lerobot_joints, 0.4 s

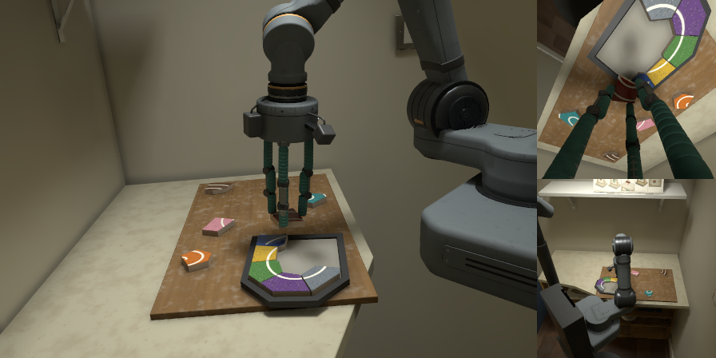R joints 12 -69 9 124 -17 50 11, 386 205 927, 8 3 -100, -59 81 -2, 47. Torso joints 699. Base. Camera -141 721 1243, 70 -64 -33, -69 -72 -8
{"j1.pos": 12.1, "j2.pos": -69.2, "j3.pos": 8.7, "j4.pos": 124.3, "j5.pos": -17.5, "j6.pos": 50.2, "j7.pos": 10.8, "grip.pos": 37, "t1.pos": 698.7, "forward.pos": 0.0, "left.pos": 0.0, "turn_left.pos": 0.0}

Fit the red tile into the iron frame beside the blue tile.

{"j1.pos": 13.3, "j2.pos": -73.3, "j3.pos": 12.2, "j4.pos": 122.5, "j5.pos": -14.3, "j6.pos": 53.1, "j7.pos": 39.3, "grip.pos": 32, "t1.pos": 698.7, "forward.pos": 0.0, "left.pos": 0.0, "turn_left.pos": 0.0}
